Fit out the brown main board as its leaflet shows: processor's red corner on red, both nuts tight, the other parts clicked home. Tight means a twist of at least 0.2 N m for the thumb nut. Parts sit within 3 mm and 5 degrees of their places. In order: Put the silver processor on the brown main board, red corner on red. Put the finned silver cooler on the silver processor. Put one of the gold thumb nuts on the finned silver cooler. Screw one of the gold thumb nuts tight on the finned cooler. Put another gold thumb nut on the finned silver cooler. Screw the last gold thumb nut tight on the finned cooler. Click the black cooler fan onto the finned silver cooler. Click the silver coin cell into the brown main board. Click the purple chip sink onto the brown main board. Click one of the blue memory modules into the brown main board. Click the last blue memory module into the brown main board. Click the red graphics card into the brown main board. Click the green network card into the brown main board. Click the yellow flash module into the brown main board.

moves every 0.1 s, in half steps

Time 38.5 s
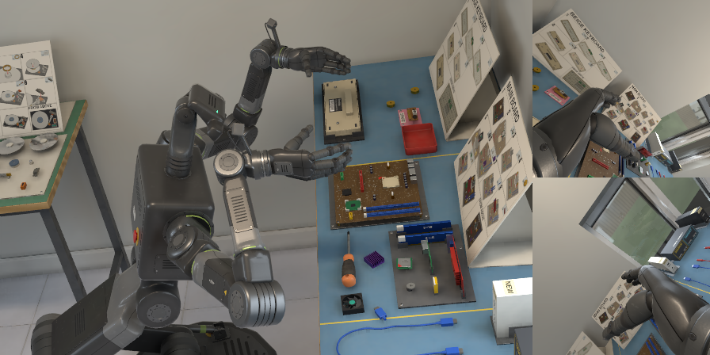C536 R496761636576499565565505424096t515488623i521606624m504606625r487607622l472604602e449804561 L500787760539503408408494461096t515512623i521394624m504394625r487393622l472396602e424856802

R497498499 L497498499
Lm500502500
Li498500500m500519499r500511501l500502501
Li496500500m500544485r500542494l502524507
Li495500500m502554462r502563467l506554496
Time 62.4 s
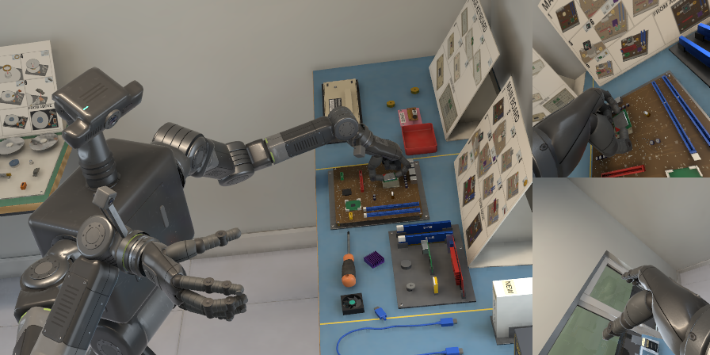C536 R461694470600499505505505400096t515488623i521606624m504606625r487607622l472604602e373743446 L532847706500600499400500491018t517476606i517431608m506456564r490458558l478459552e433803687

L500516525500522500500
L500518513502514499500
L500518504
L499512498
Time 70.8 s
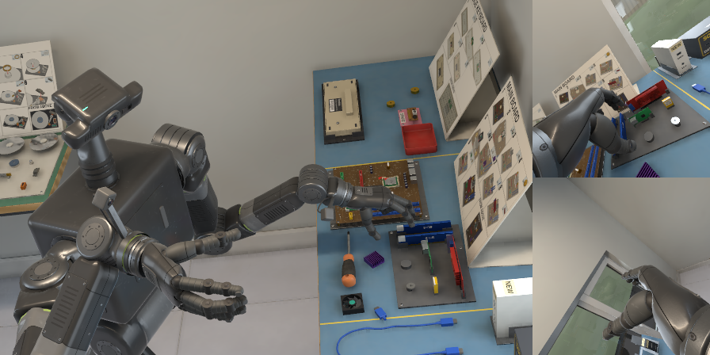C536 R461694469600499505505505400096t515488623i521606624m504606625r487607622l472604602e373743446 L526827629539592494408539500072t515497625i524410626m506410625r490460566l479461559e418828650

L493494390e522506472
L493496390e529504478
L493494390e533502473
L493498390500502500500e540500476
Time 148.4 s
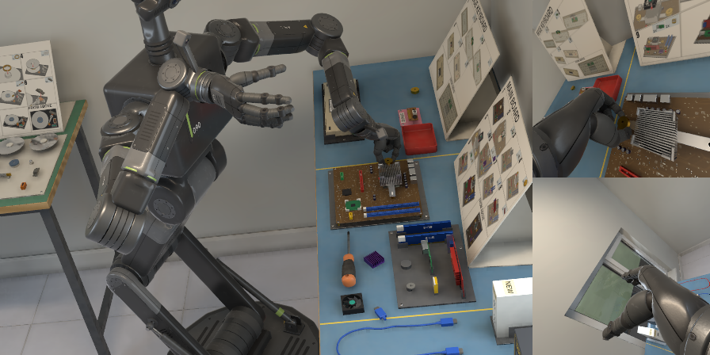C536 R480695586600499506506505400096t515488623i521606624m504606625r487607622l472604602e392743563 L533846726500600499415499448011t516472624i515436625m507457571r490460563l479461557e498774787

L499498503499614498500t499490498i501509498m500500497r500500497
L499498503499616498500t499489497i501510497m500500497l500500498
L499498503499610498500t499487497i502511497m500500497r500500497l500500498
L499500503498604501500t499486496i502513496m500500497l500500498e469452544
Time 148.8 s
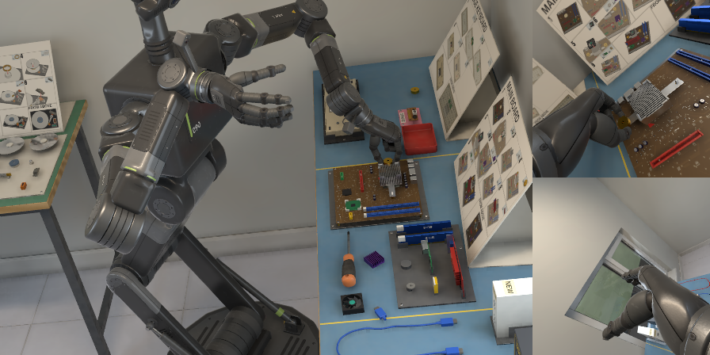C536 R480695586600499506506505400096t515488623i521606624m504606625r487607622l472604602e392743563 L533846726500600500403500525011t516472624i515436625m507457567r491460560l479461554e489765802

L499498503498590501500m500500497r500499497l500499498
L501498502497572499500t499488496m500500497
L501498502497558499500m500499498r499499498l500499499
L501498502497552499500
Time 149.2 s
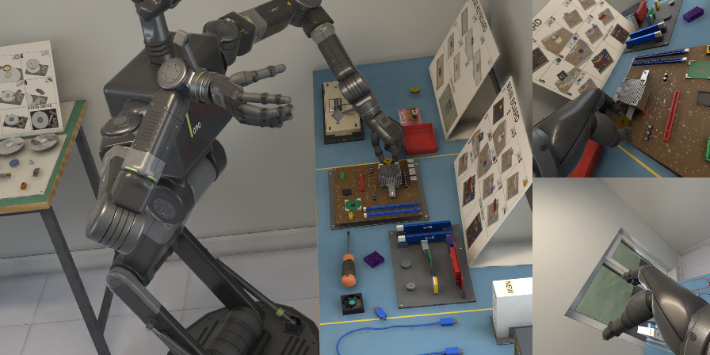C536 R480694586600499506506505400096t515488623i521606624m504606625r487607622l472604602e392743562 L533846726499600499430500572010t516471624i515436625m507456564r490459557l479460552e487759806

L503498501499544498500t499494499i501506499e511478494
L503498501500534500500t500500501i500499500m500501501r501500501
L503498501500520500500t500501500
Lt500501500i500499500
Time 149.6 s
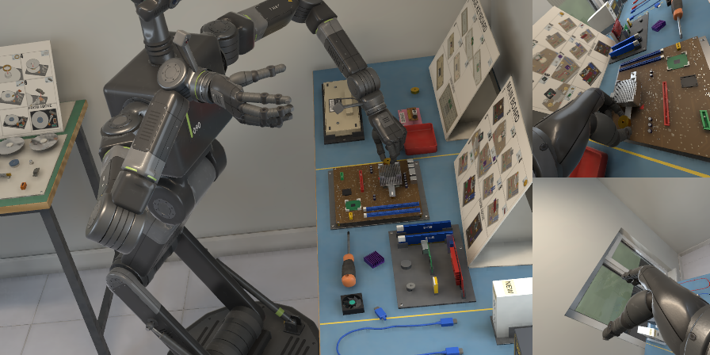C536 R480694586600499506506505400096t515488623i521606624m504606625r487607622l472604602e392743563 L533846726499600499449500586012t517472625i515434626m507456564r491459557l479460552e489756804

Lt500502500i500498500
Lt500503500i500498500
L500498500500502500500i500498500
Lt499501500m500500504r499501502l500502502
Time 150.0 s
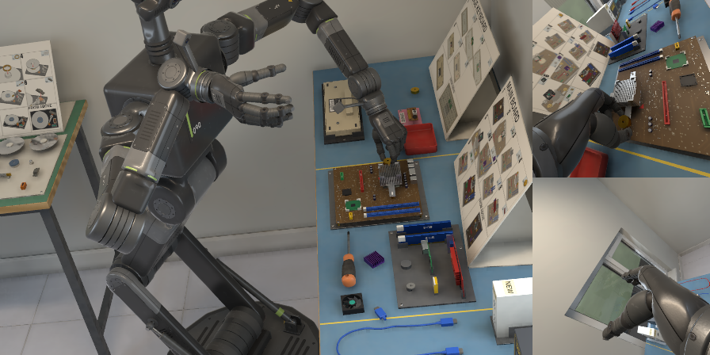C536 R480694586600499506506505400096t515488623i521606624m504606625r487607622l472604602e392743563 L533846726500600499451501587016t517475624i515432625m507457564r491459558l479460552e489756804

L500498500500498500500t499501500i500499500m500500506l500501505
L500498500500490500500m500500506r499501505
L497498499500482500500m499500505l501500503
L497498499500468500500m499499503r500501503l500500502
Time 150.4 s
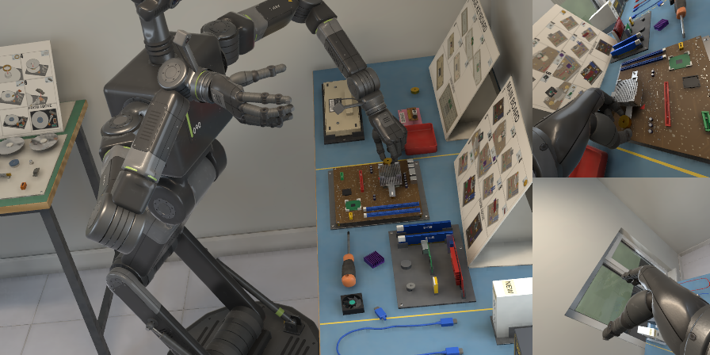C536 R480695586600499506506505400096t515488623i521606624m504606625r487607622l472604602e392743563 L533846726500600499447501585017t516476624i515431626m507457571r490460562l478461556e488756805

L497500499501456502500t499500500m500500502r500500502l500500502
L500498500500448500500m500499502r500500502
L502498499500436500500l500500502
L502498499500424500500r500499502
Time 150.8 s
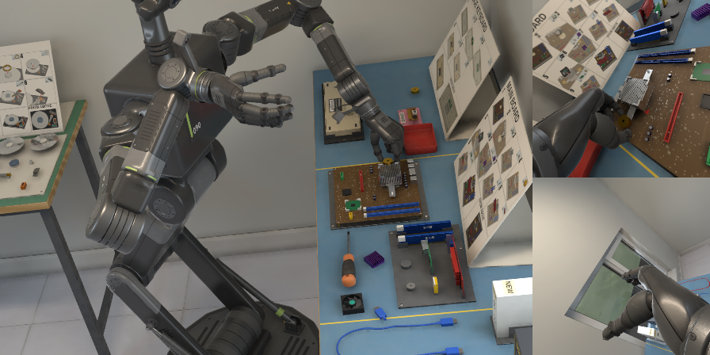C536 R480694586600499506506505400096t515488623i521606624m504606625r487607622l472604602e392743563 L533846727499600499419500559018t515476624i515430626m506456574r490461565l478461559e487760805

L501498497500412500500
L501498497500400500500
L499498498500390500500
L499500498503386501500e550546425
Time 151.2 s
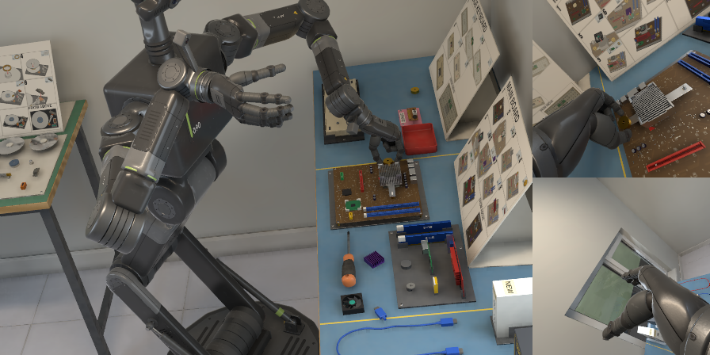C536 R480694586600499506506505400096t515488623i521606624m504606625r487607622l472604602e392743563 L533846726500600498400500493018t515476624i515430626m506456574r490460566l478461560e493768798

L500500500503388501500
L499498498503394501500
L496500500502406504500t500496500i500504500e528536430
L497500499502434504500t500495500i500506500
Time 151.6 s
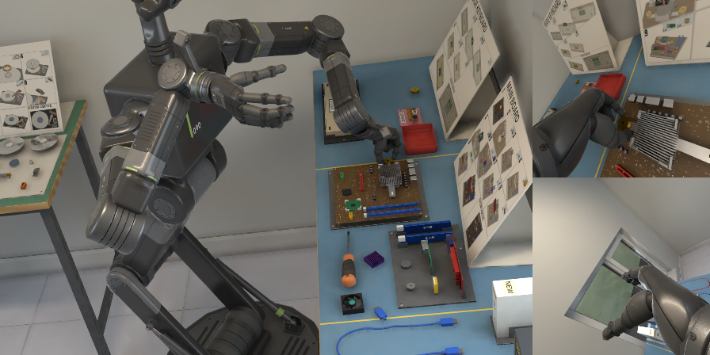C536 R480695586600500506506505400096t515488623i521606624m504606625r487607622l472604602e392743563 L533846726501600498431499427016t515475624i515431626m506456574r490460566l478461560e500776783

L498500501501464502500t500495500i500506500
L498500501501492502500t500499500i500502500
L498500501501516502500t501495498i501506498m500500499r500500499l501500499
L498498501500548500500t501490497i501510497m500500497r500500497l501500497
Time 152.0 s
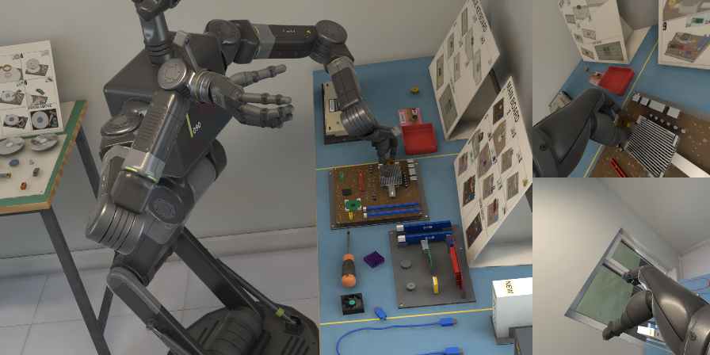C536 R480695586600499506506505400096t515488623i521606624m504606625r487607622l472604602e392743562 L533846726500600499442499419013t515473625i515434626m506456574r490460566l478461560e501777780

L498498501499576498500t501487497i502513496
L499498503499596498500t500488497m500500497r500500497l501500497e474456569
L499498503500610500500t499488497m500500497r500500497l501500497
L499498503500614500500m500500497
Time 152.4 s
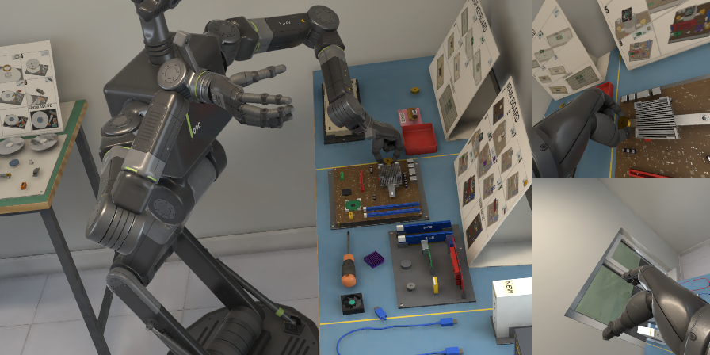C536 R480695586600499506506505400096t515488623i521606624m504606625r487607622l472604602e392743562 L533846726500600499404499472011t516471624i516436625m506456570r490460562l479461556e496770793

L499498503499614498500m500500497r500500497l500500498
L499498503497608499500
L499498503497602499500m500500497r500499497l500499498e471456538
L499498503497586499500
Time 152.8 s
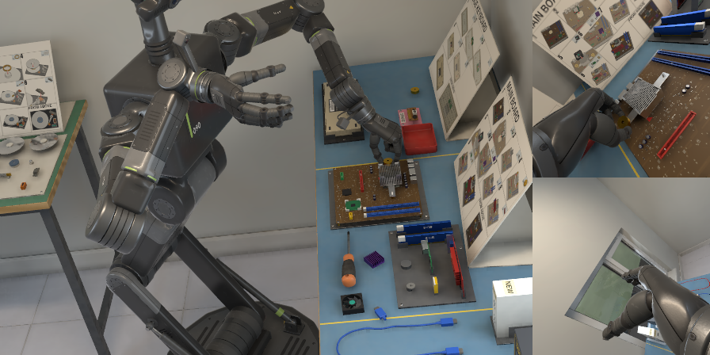C536 R480694586600499506506505400096t515488623i521606624m504606625r487607622l472604602e392743562 L533846726499600499411499546010t517471624i515436625m506456567r490460559l479460553e488761804

L501498502497566499500t497489497i502513496m500500497r500499498l500499498
L501498502499556498500
L501498502499552498500t496491497i501510497
L503498501499542498500t499497499i501504499m500500501
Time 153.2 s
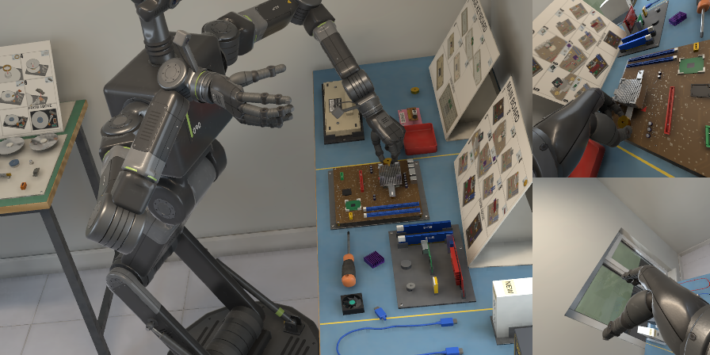C536 R480695586600499506506505400096t515488623i521606624m504606625r487607622l472604602e392743563 L533846726499600499439500579010t518470624i515435625m507456564r490459557l479459552e488757805

L503498501498530501500t500501500i501500500r500500501l500500501
L500498500498512501500t500501500i500499500
L499498498500492500500t499502500i500498500
L497498499500472500500t499502500i500498500
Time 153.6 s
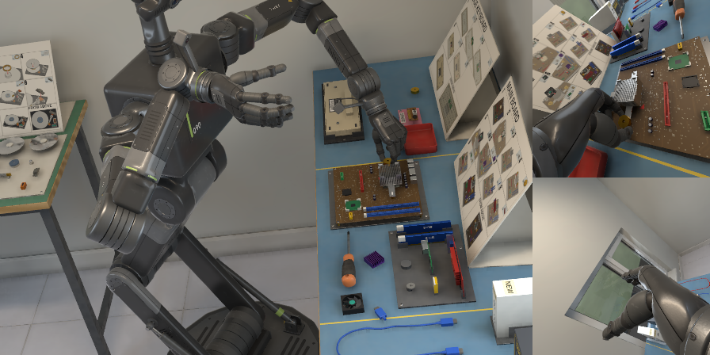C536 R480694586600499506506505400096t515488623i521606624m504606625r487607622l472604602e392743563 L533846726499600499446501584013t519473624i515433625m507456565r490459558l478459552e489756805

L497498499500458500500t499502500i500498500
L500498500500452500500t499502500m500500502r500500501l500501501
L500498500500442500500t498502500m500501505r500501504l501502503
L502498499500428500500m500500506l501502503
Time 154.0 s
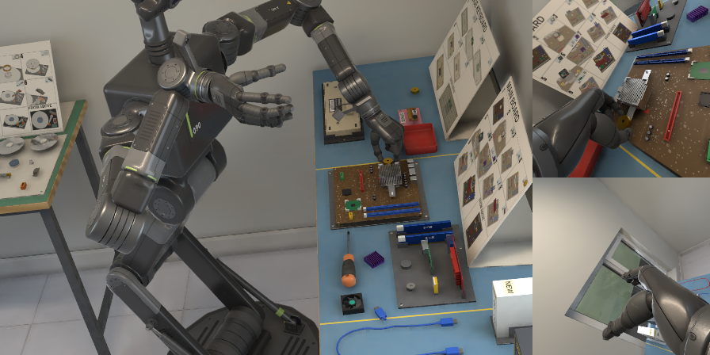C536 R480694586600499506506505400096t515488623i521606624m504606625r487607622l472604602e392743563 L533846727499600499422500562017t517475624i515431625m507456567r491459560l478461554e487759805

L501498497500416500500t498501500m500500502r500500504l500500504
L501498497500404500500m500500502r499499503e533532460
L501498497500392500500m500500502r499500503l500499503
L501498497503386501500r500500502
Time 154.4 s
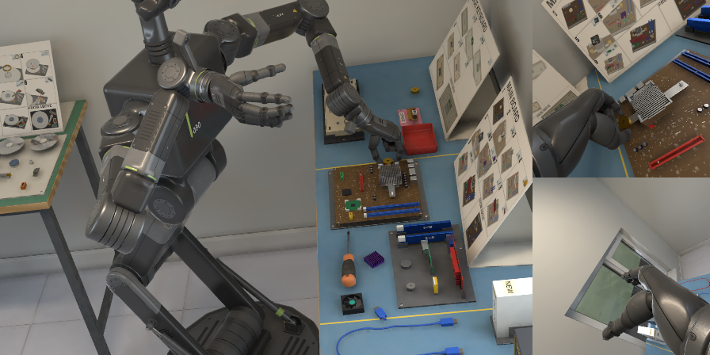C536 R480694586600499506506505400096t515488623i521606624m504606625r487607622l472604602e392743563 L533846726500600498400500500017t516476624i515431625m507457571r490459564l478461558e493766798

L500500500504386503500m500500502r500500502e551544418
L497500499503390501500m500500502r500500501
L499498498503400501500t500499500i500502500
L496500500502424504500t500496500i500505500
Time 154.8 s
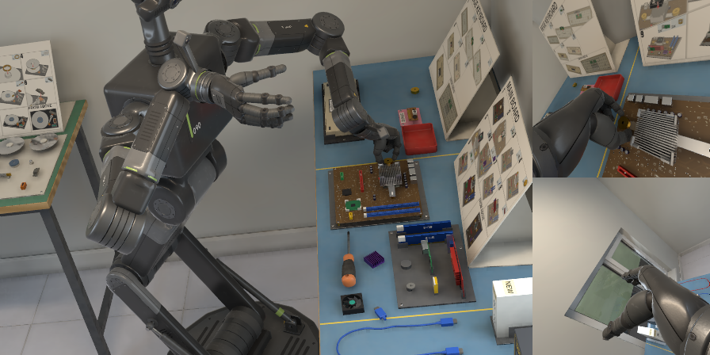C536 R480695586600499506506505400096t515488623i521606624m504606625r487607622l472604602e392743563 L533846726501600499428500430017t516476624i515431625m507457573r490460566l479460559e501775783

L498500501502454504500i500505500
L498500501501480502500t499496500i500505500
L498498501500496500500t500499500i500502499
L498498501500504500500t501495499i501507498m500500499r500500499l500500499
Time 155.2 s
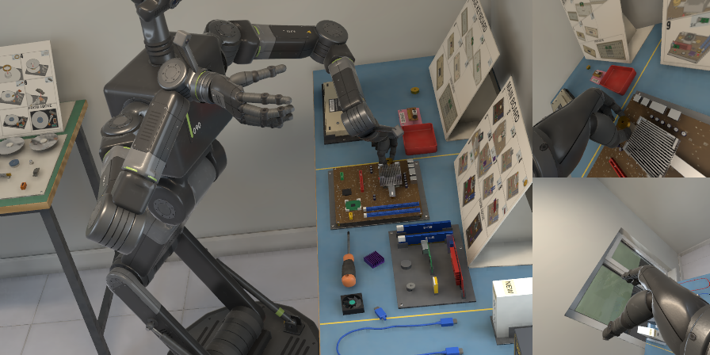C536 R480695586600499506506505400096t515488623i521606624m504606625r487607622l472604602e392743563 L533846726501600499445500417013t515473624i515435626m507457574r490460566l479460559e502777779

L498498501500506500500t501490498i501511497m500500497r500500497l500500497
L498498501500510500500t501489497l501500497
L498498501500516500500t501488497i502512497m500500497r500500497e500488509
L496498502500524500500m500500497r500500497l501499498
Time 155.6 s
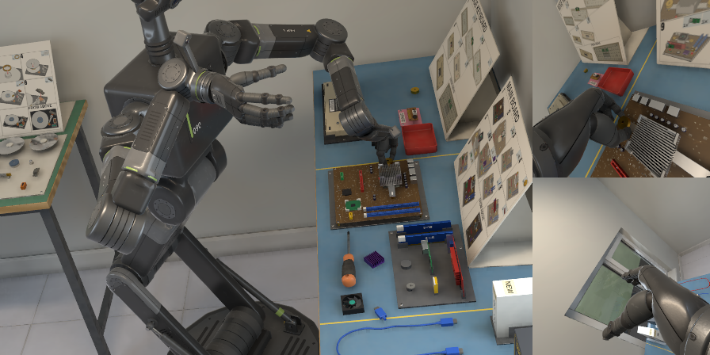C536 R480695586600499506506505400096t515488623i521606624m504606625r487607622l472604602e392743563 L533846726500600499439500421011t516472624i515436625m507456571r490460563l479460556e502776780

L496498502500532500500i502513496m500500497l500499498
L496498502500526500500t499491498i501511497m500500497r500500497l500500498
L498498501t498495499i501507498m500500497l500500498
Lt497494498i501508498m500500497r500499497l500499498
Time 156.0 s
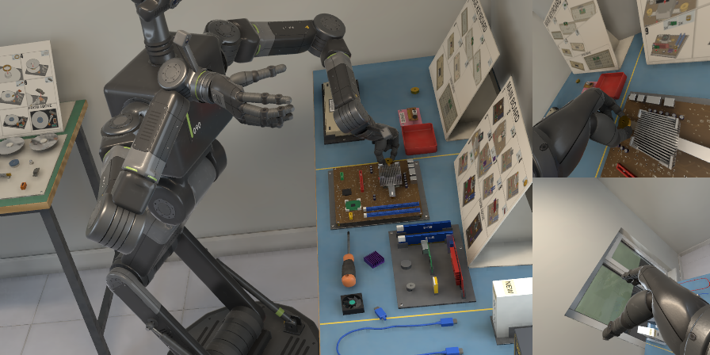C536 R480695586600499506506505400096t515488623i521606624m504606625r487607622l472604602e392743563 L533846726500600499427500432011t518472624i515436625m507456567r490460559l479460554e501774783

Lt497492498i502510497m500500497l500499498
Lt497489497i502512496m500499498
L498498501500512500500t499478492i504523491m500499500r500499500
L498498501500526500500t501465485i507535483
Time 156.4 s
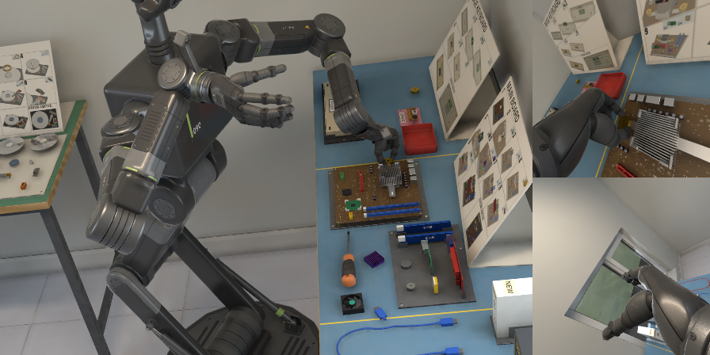C536 R480695586600499506506505400096t515488623i521606624m504606625r487607622l472604602e392743563 L533846726500600499425500434010t518471624i515437625m507455564r490459557l478459552e501774784

L498498501500534500500t501460480i508539478r500499499
L500498500500536500500t501461481i508540478m500500499
L500498500500536500500r500499499
L501498502500536500500t500462481
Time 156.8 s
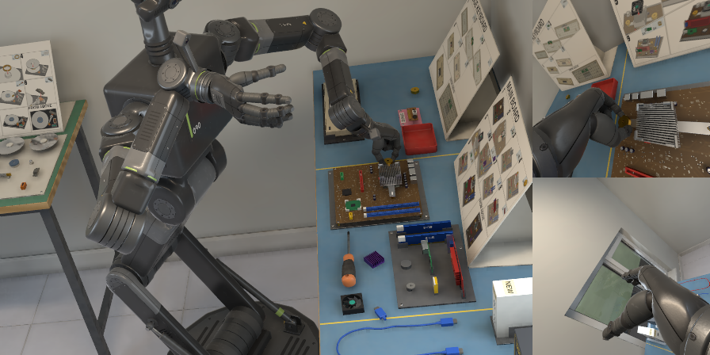C536 R480695586600499506506505400096t515488623i521606624m504606625r487607622l472604602e392743563 L533846726500600500413500452009t519469624i515437625m507455564r490458557l478459552e498772789

L501498502498536501500t499462481l500499499
L502498499497536499500e488478525
L502498499499530498500
L502498499500524500500
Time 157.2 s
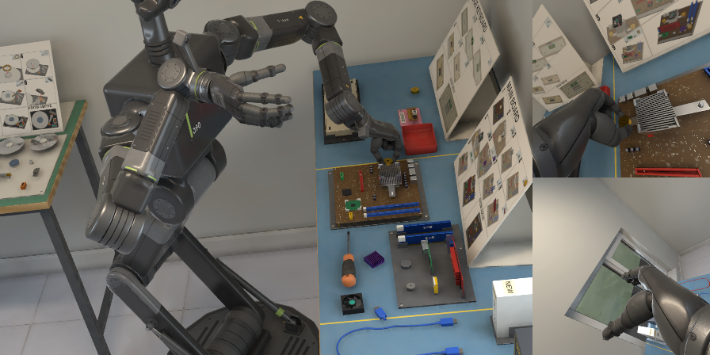C536 R480694586600499506506505400096t515488623i521606624m504606625r487607622l472604602e392743563 L533846727500600499403500477009t520469624i515437625m507455563r490457556l478458551e496768793

L502498499500514500500
Lt496462481i508541477m499500499r499500499
hold
hold
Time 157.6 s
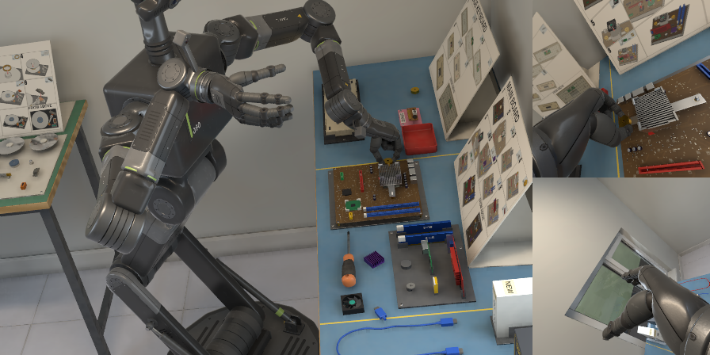C536 R480695586600499506506505400096t515488623i521606624m504606625r487607622l472604602e392743563 L533846727500600500402500482009t520469624i515437625m506455563r490457556l478458551e495768795

L502498499498514501500
L502498499498526501500
L502498499500532500500
L502498499500532500500t495462481
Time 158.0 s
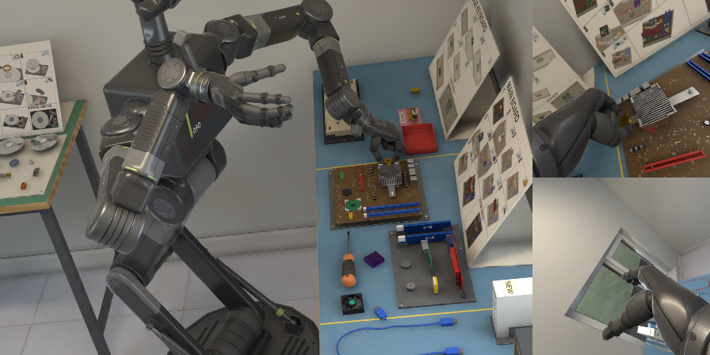C536 R480694586600499506506505400096t515488623i521606624m504606625r487607622l472604602e392743563 L533846727499600500400499496009t520469624i515437625m506455562r489457556l478458551e494766797

L502498499500528500500
L502498499500520500500
hold
Lt494462481i508541476
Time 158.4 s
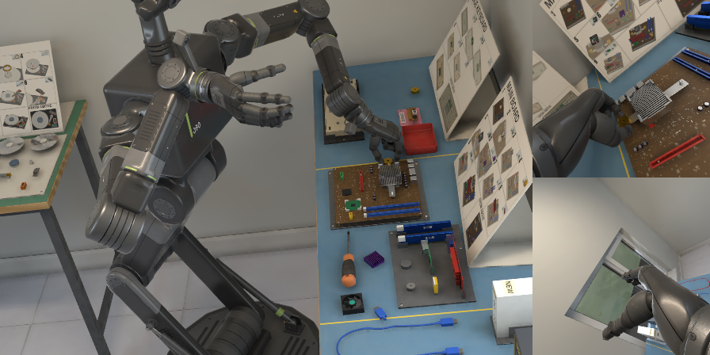C536 R480694586600499506506505400096t515488623i521606624m504606625r487607622l472604602e392743563 L533846727499600500401499510009t520469624i515437625m506455562r489457556l478458551e492765800

L502498499500502500500
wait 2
Lt498471488i506533484
Lt497489497i502512497
Lt499500500i500499500
Lt499501500i500498500
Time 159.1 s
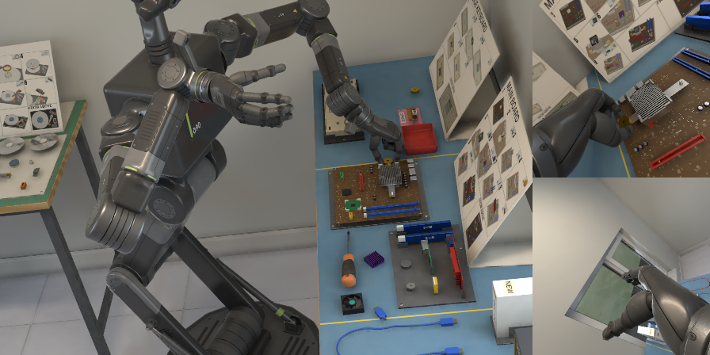C536 R480694586600499506506505400096t515488623i521606624m504606625r487607622l472604602e392743563 L533846726500600500401500511012t521472624i515435625m506455562r489457556l478458551e492765800

Lt499501500i500498500
Lt499501500i500498500
Lt498505500i500495500m500500502r500501501l500501501
Lt496506500r500501502l501503503
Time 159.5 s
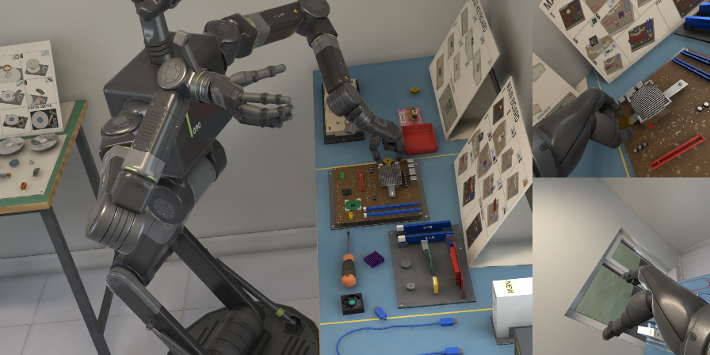C536 R480695586600499506506505400096t515488623i521606624m504606625r487607622l472604602e392743562 L533846726499600500401499511016t520474624i515432625m506455563r490458556l478458551e492765800

Lt495504500m500502507r500502506l500501504
Lm500502508r500501504l501502504
Lt498499500m500501507l501501506
Lm500499504r501502503l501501504
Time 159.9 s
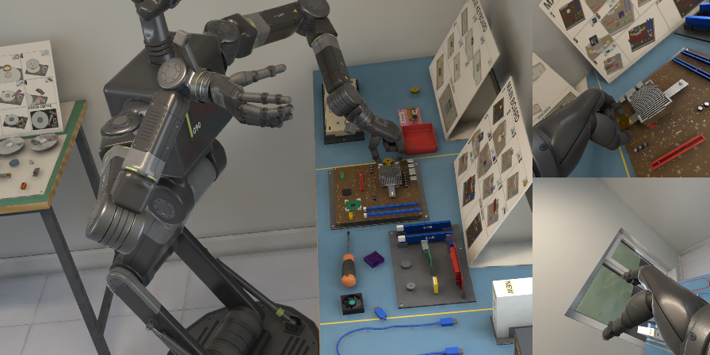C536 R480695586600499506506505400096t515488623i521606624m504606625r487607622l472604602e392743563 L533846726499600500401499511020t515478624i515429625m506458572r490459561l479461557e492765800

Lm500500502r501502503
Lm500499502r500501503l500500501
Ll500500501
L498496501r500499501
L498486501r500499501
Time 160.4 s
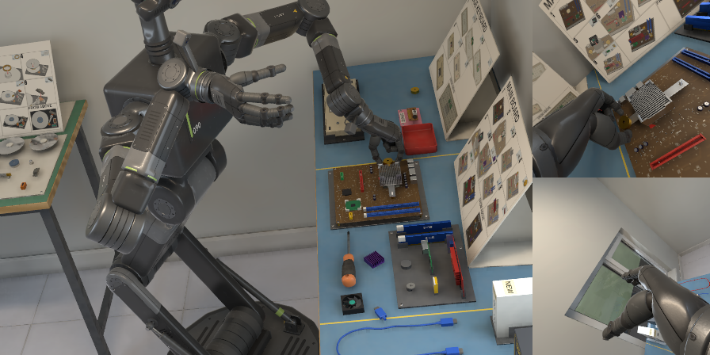C536 R480695586600499506506505400096t515488623i521606624m504606625r487607622l472604602e392743563 L533846727499600500401499511020t515477624i515429625m506457574r490461565l478461559e492765800

L501474502499500498500r500499501
L503464510500498496500
L504462520501496490500t500502500i500498500
L507466535505494479500
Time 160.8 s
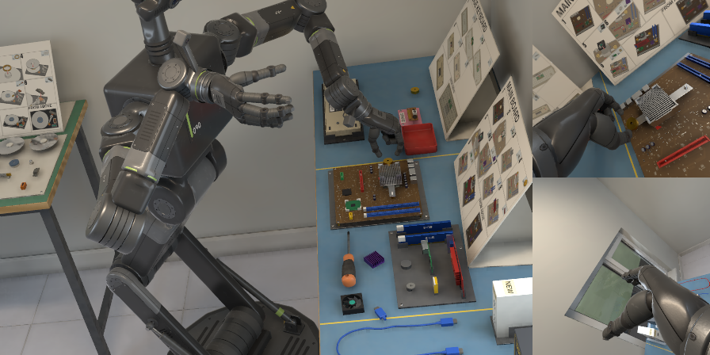C536 R480695586600499506506505400096t515488623i521606624m504606625r487607622l472604602e392743563 L534840729503600500401503510020t515477624i515429625m506456574r490460566l478461559e490762803

L508474544506494474500
L512478560506492469500
L518478575507490467500
L522482588505492468500
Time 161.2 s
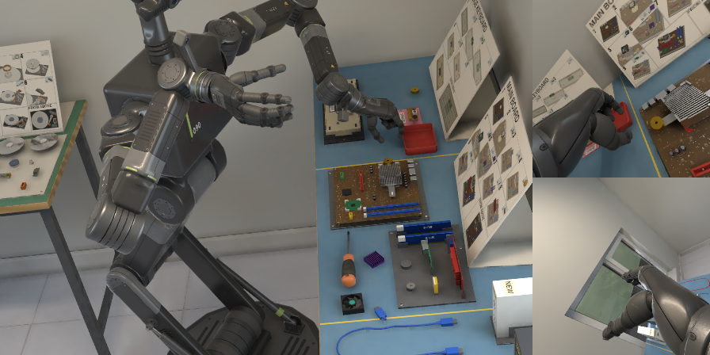C536 R480695586600499506506505400096t515488623i521606624m504606625r487607622l472604602e392743563 L537835741524597505403523505023t515479624i515427625m506456574r490460566l478461559e483760809

L527486597504492470500
L529488600503492480500
L530490602501492488500
L532492601499492494500
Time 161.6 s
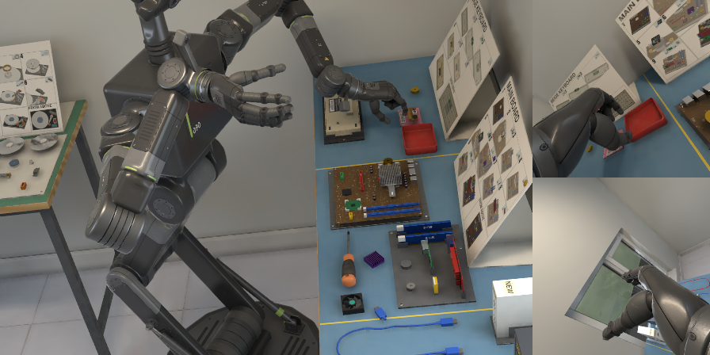C536 R480694586600499506506505400096t515488623i521606624m504606625r487607622l472604602e392743563 L544832762538592509408538500023t515479624i515427625m506456574r490460566l478461559e473753816

L532494601498492496500
L532496601496492497500
L531500604497492499500
L532502601496492502500e474486512
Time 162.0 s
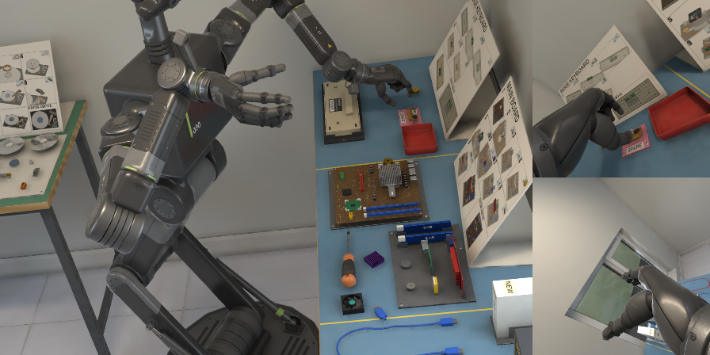C536 R480694586600499506506505400096t515488623i521606624m504606625r487607622l472604602e392743562 L551832783539592509408540494023t515479624i515427625m506456574r490460566l478461559e466747820

L535502602496492505500e480490509
L535504602493492513500e487492505
L533506598493492520500e496496502
L529506582494492522500e505500497
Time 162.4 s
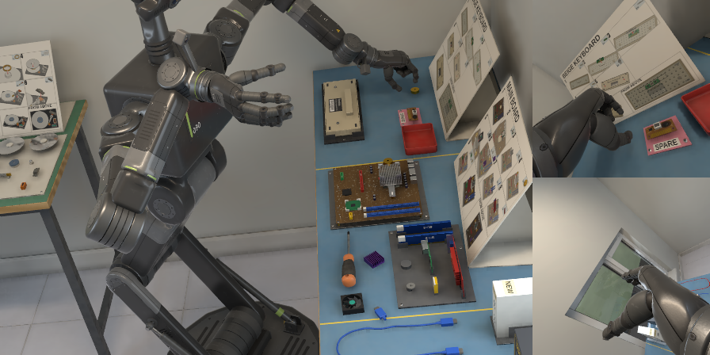C536 R480694586600499506506505400096t515488623i521606624m504606625r487607622l472604602e392743563 L557834804530595507406531487023t515479624i515427625m506456574r490460566l478461559e463746821

L523504560494494519500e512498493
L518506550494496519500
L517506543494494519500
L516506539494494519500
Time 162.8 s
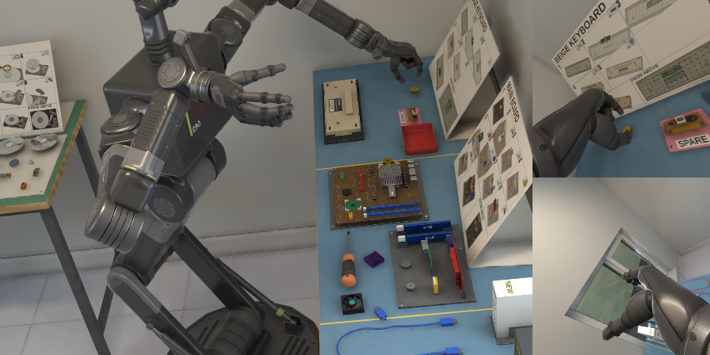C536 R480694586600499506506505400096t515488623i521606624m504606625r487607622l472604602e392743562 L561835816517599504403517482023t515479624i515427625m506456574r490460566l478461559e467746819

L515506533494494519500
L513510532494496519500
L512516530496496518500
L511520524496496514500
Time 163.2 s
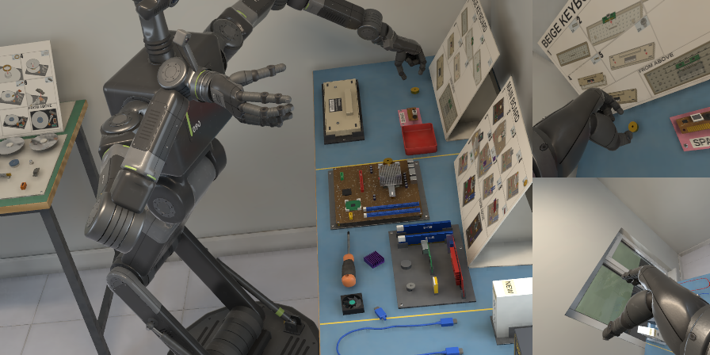C536 R480694587600499506506505400096t515488623i521606624m504606625r487607622l472604602e391743562 L564838823503600500402503478023t515479624i515427625m506456574r490460566l478461559e471750817

L505520513
L502516504
L498510501
hold
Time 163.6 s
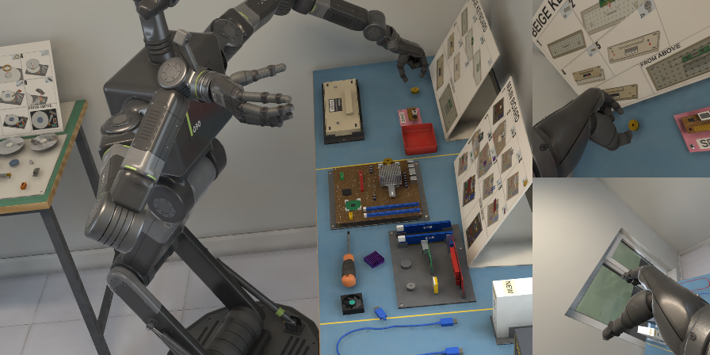C536 R480694586600499506506505400096t515488623i521606624m504606625r487607622l472604602e391743562 L564842825500600499403500477023t515479624i515427625m506456574r490460566l478461559e474753816

hold
hold
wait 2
L500496496
hold
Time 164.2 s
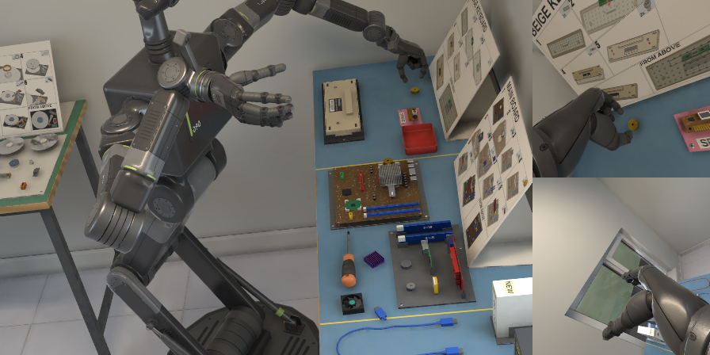C536 R480694586600499506506505400096t515488623i521606624m504606625r487607622l472604602e391743562 L564842825500600499403500477023t515479624i515427625m506456574r490460566l478461559e474753816

hold
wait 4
L502508499501500502500
L502520499
L504536498
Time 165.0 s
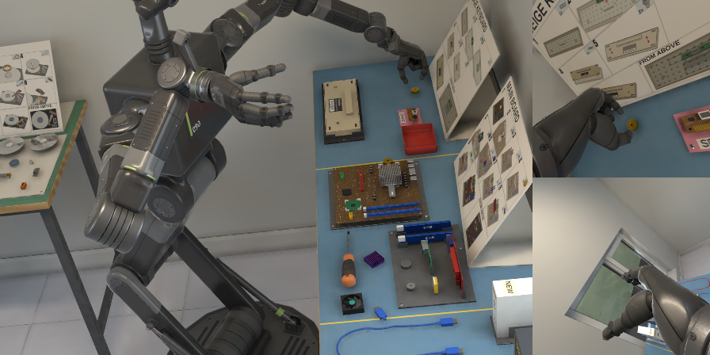C536 R480694586600499506506505400096t515488623i521606624m504606625r487607622l472604602e391743562 L565844825499600499403499477023t515479624i515427625m506456574r490460566l478461559e475755815

L502544499
L502540499
L500528500t500497500i500502500
L500514500502500499500t500491500i500508500
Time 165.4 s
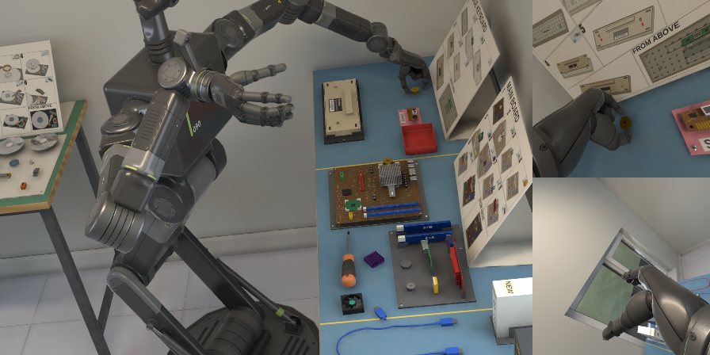C536 R480694587600499506506505400096t515488623i521606624m504606625r487607622l472604602e391743562 L565852825499600499403499477023t515479624i515427625m506456574r490460566l478461559e478760812

Lt500498500i500502500
L499498498t500494499i500506499m500500499r500500499l501500499
Lt500497500i500504500m500500501r500500501l501500500
Lm500500501r500500501
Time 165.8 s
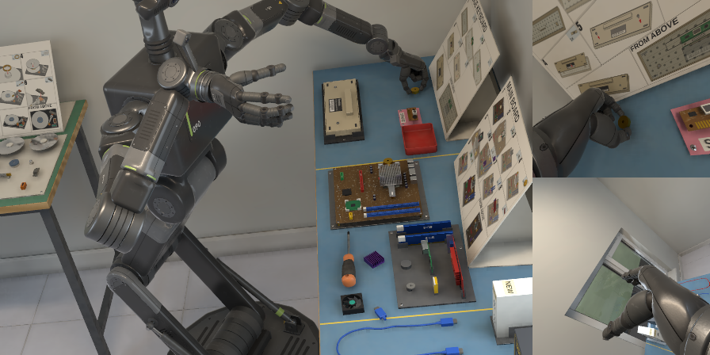C536 R480694586600499506506505400096t515488623i521606624m504606625r487607622l472604602e391743562 L565853825500600500403500477012t515472624i515434625m506456574r490460565l479461559e478760812

Lt500501500i500499500
Lt500496499i500503499m500500499r500500499
Lt501492498i501508498m500500497r500500497l500500498
Lt501490497i501510497
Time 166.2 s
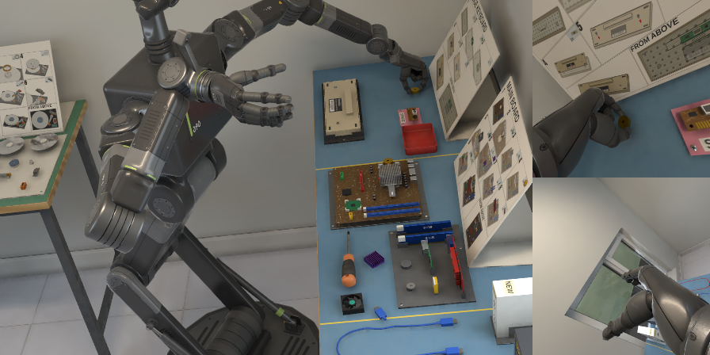C536 R480694586600499506506505400096t515488623i521606624m504606625r487607622l472604602e392743562 L565853825500600500403500477011t515471624i515435625m506456573r490460565l479461559e478760812

Lm500500497r500500497l501500497
Lt500489497i501510497m500500497r500500497
Lm500500497r500500497l501499497
Lm500500497r500500497
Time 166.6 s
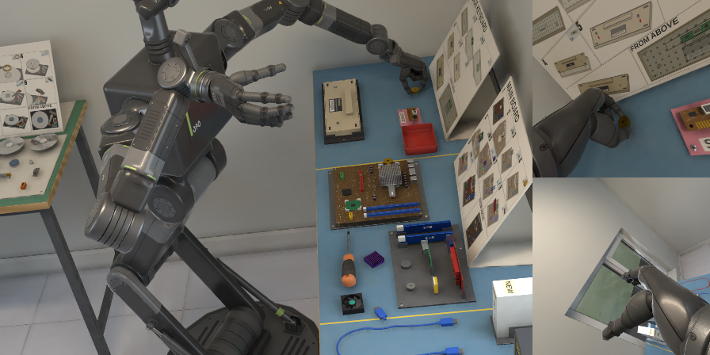C536 R480694586600499506506505400096t515488623i521606624m504606625r487607622l472604602e391743562 L565853825500600500403499477010t515471624i515436625m506456570r490460562l480461556e478760812

L499486498
L498472496m500500497r500499497l500500498
L497454486500496500500
L495442469500492500500m500500497l500500498
